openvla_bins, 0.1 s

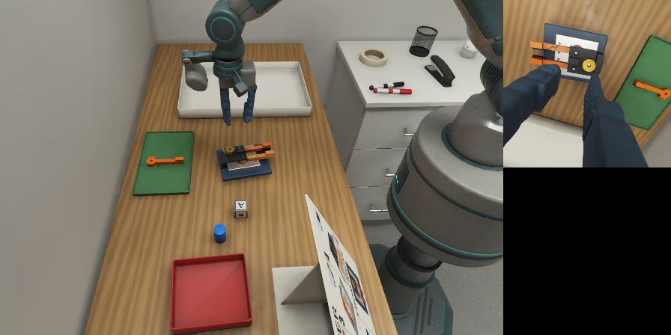R -54 -125 891, -1 69 72, -99 8 -10, 32. Base. Camera 736, 3 -69 -73

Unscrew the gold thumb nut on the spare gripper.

126 139 140 128 130 129 92 128 128 128
